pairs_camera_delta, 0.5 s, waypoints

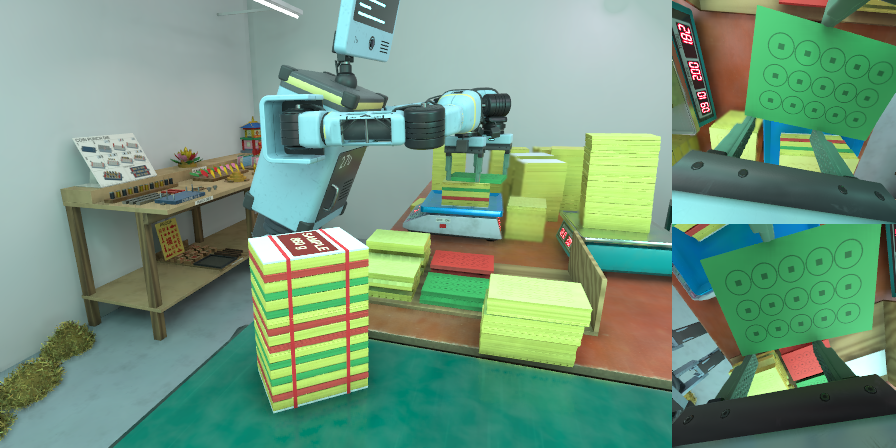R 386 -143 1282, 0 97 24, 87 11 -48, 76. L 498 -167 1360, 3 96 29, -87 -12 48, 76. Base. Camera 464, -2 -96 -27

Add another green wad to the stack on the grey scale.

R: position x=-1 y=-2 z=+1 rotation rx=+0.3 ry=-0.4 rz=-0.4 grip=+1 | L: position x=-3 y=-1 z=-2 rotation rx=-0.4 ry=-0.3 rz=+0.1 grip=-1 | base forward=-7 left=+36 turn_left=+9.6
